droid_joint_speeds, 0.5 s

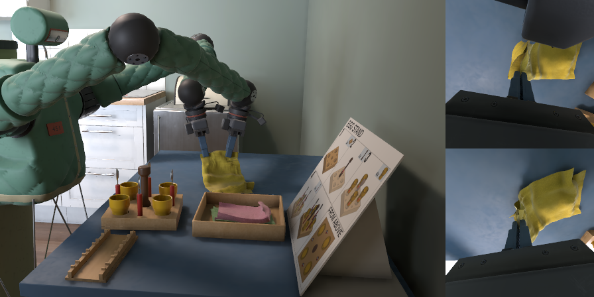R joints 116 12 -116 93 -55 79 46, 714 98 89, -20 -9 -97, 38 -92 1, 3. L joints 119 34 -114 124 94 -76 108, 641 67 93, 20 9 -98, 39 -92 0, 2. Torso joints 461. Base. Camera 994 -1276 419, -21 95 -22, 98 22 2

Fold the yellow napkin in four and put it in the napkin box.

[0.04, 0.03, 0.00, -0.01, 0.04, 0.03, 0.00, 0.95, 0.02, -0.03, 0.03, -0.04, 0.05, -0.03, -0.04, 1.00, 0.002, 0.000, 0.000, 0.000]
